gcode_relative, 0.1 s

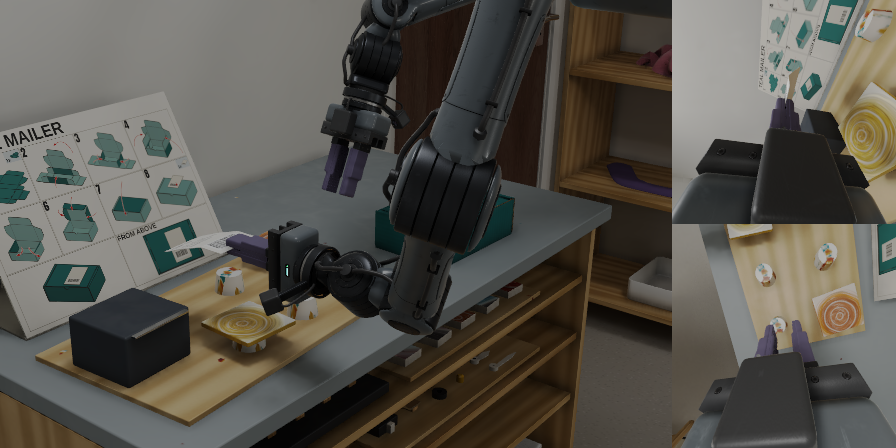R 495 28 1011, 0 42 -91, 100 0 0, 24. L 465 282 999, 100 4 0, 0 0 -100, 0. Base. Camera -481 1228 1548, 59 -72 -36, -77 -64 1

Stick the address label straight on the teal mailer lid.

T2 G91 G1 X0.0 Y0.0 Z0.0 A0.0 B0.0 C0.0 S0.0
M100 (base) 0.5 -29.4 -0.1
